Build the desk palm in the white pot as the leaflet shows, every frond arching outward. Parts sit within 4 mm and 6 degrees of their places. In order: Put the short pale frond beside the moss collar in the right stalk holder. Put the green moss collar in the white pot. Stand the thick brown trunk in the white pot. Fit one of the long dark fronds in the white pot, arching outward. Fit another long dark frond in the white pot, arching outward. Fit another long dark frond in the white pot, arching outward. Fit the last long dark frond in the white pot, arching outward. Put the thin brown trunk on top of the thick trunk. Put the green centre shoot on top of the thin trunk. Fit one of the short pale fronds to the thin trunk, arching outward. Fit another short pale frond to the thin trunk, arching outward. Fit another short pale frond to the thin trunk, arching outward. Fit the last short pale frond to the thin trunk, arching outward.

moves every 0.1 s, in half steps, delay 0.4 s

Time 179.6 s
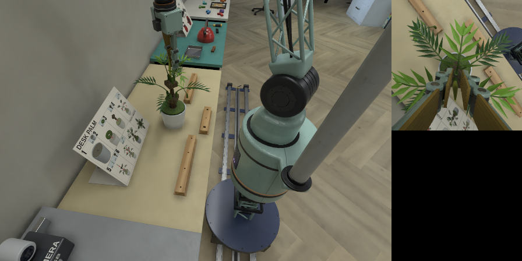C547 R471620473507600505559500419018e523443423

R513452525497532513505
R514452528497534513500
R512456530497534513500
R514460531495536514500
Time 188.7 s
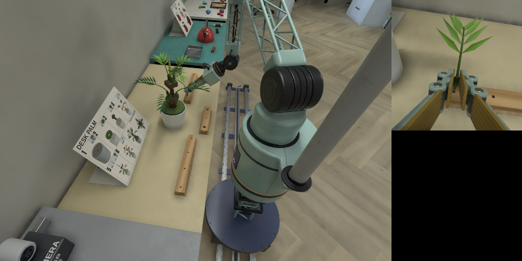C547 R487692522426566511514499599011e547518524

R510490569503502500500
R509492573502502501500
R511494571
R508502565500500503500
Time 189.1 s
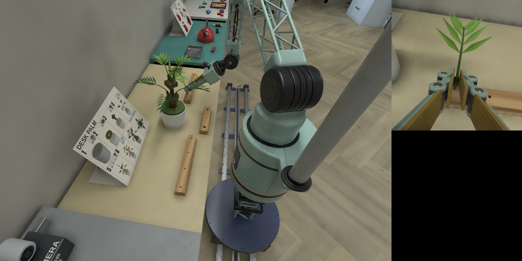C547 R487691525426566511514500599011e549518524

R508510552
R502522530
R500526510
R500518500
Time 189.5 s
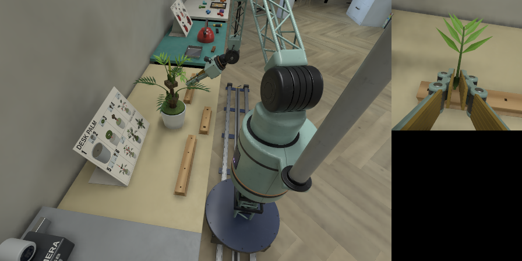C547 R489689540425565511514500599011e554516524

R501508498500502500500
hold
hold
hold
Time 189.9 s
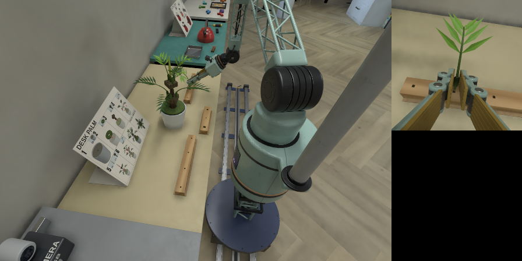C547 R490693547424565510513500599011e556521526

R500502500
R500504500
R500508500
R502510501
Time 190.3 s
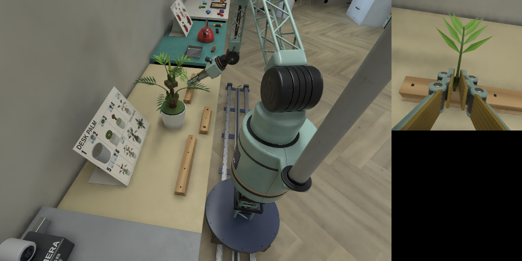C547 R490694547424565511514500599011e556522527

R500510500
R500510500
R500510500
R500512500
